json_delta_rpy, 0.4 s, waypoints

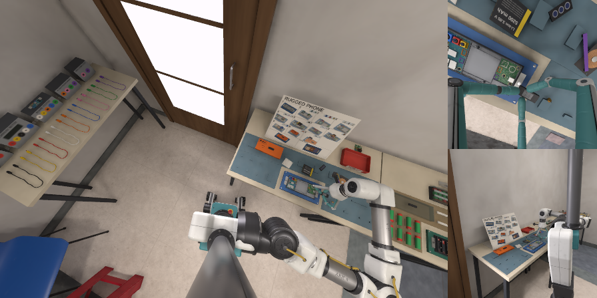R 277 -544 29, 0 -2 -100, -30 -95 2, 16, tips 0 -12 166, 15 7 167, -13 6 167. Base. Camera 121 -3 945, 36 6 -93, 15 -99 -1

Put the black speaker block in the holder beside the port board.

{"arm": {"position": {"x": -11.5, "y": 58.9, "z": -12.6}, "rotation": {"roll": 0.5, "pitch": 0.2, "yaw": 2.4}, "grip": 0.01, "thumb": {"thumb_x": 0.0, "thumb_y": -0.4, "thumb_z": -0.1}, "index": {"index_x": -3.6, "index_y": -0.9, "index_z": -1.6}, "middle": {"middle_x": 3.5, "middle_y": -0.6, "middle_z": -1.5}}, "base": {"forward": -0.1, "left": -0.1, "turn_left": 0.0}}
